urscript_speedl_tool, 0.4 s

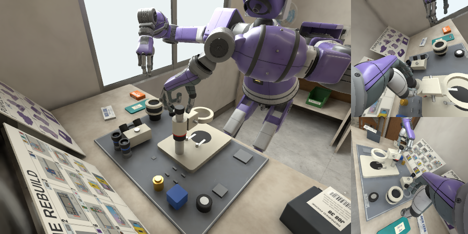R -117 297 820, -1 100 1, -10 1 -100, 54, tips 15 13 125, 23 82 125, 6 81 125, -10 40 66. L 9 307 510, 1 100 -1, 96 -2 -28, 36, tips 16 -21 124, 24 -72 125, 6 -72 125, -10 -41 60. Base. Camera 514, -1 55 83, 100 1 0

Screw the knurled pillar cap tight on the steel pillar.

speedl(in_tool([0.000, 0.000, 0.000, 0.00, 0.00, 0.00]), a=5) # right
rq_move(111) # right
set_thumb([0.000, 0.000, 0.000]) # right
set_index([0.000, 0.000, 0.000]) # right
set_middle([0.000, 0.000, 0.000]) # right
set_ring([0.000, 0.000, 0.000]) # right
speedl(in_tool([0.003, 0.001, 0.000, -0.01, 0.02, -1.88]), a=5) # left
rq_move(159) # left
set_thumb([0.000, 0.000, 0.000]) # left
set_index([0.000, 0.000, 0.000]) # left
set_middle([0.000, 0.000, 0.000]) # left
set_ring([0.000, 0.000, 0.010]) # left
set_base([0.000, 0.000, 0.000])
